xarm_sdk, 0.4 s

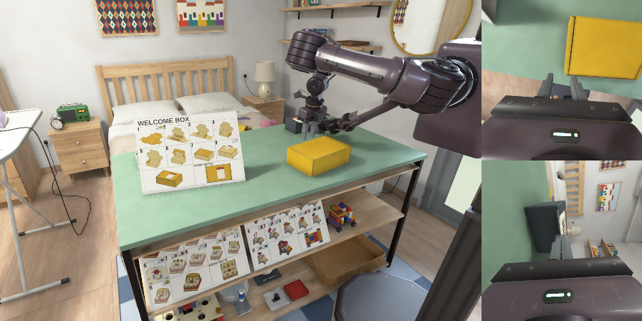R 800 -236 82, 97 -16 -17, 17 -3 99, 0. L 469 138 192, 11 -1 -99, -5 -100 1, 34. Base. Camera -226 955 613, 73 -51 -45, -58 -82 -2
right.set_servo_cartesian([800.5, -236.0, 81.6, 99.9, 0.1, 80.9])
right.set_gripper_position(2)
left.set_servo_cartesian([469.3, 138.3, 192.4, 179.5, -6.4, -3.0])
left.set_gripper_position(263)
base.move(0.0, 0.0, 0.0)

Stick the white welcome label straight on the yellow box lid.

right.set_servo_cartesian([794.1, -234.5, 97.6, 99.9, -0.1, 80.8])
right.set_gripper_position(0)
left.set_servo_cartesian([469.9, 137.8, 192.1, 179.5, -6.4, -3.0])
base.move(0.1, -0.1, 0.0)
